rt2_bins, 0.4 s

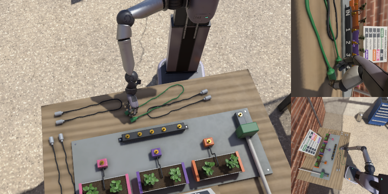R 551 -407 848, 27 -45 -85, 85 52 0, 36, tips 12 15 104, 20 64 105, 5 64 105, -8 34 56. Base. Camera 1167 -324 2263, -44 1 -90, 2 100 0

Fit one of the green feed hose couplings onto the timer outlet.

0 128 128 124 128 128 128 141 128 128 128 128 128 128 128 128 128 128 128 128 128 128 128
